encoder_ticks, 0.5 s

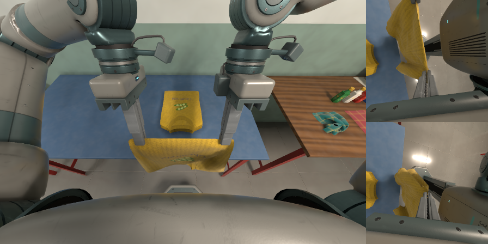R joints 132 31 -106 137 -36 70 -3, 266 -108 434, -37 0 -93, -93 0 37, 2. L joints 94 28 -63 137 135 -96 28, 265 110 434, -38 -1 -93, -93 -1 38, 4. Torso joints 807. Base. Head 0 56. Camera 126 0 720, 56 0 -83, 0 -100 0
3554,2397,837,3609,1640,2839,2017,2,3122,2367,1335,3611,3583,951,2370,4,807,0,0,2048,2049,2685

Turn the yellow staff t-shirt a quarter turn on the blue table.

3553,2397,836,3607,1640,2840,2017,0,3121,2367,1335,3610,3583,949,2368,1,807,-1,0,2048,2050,2685
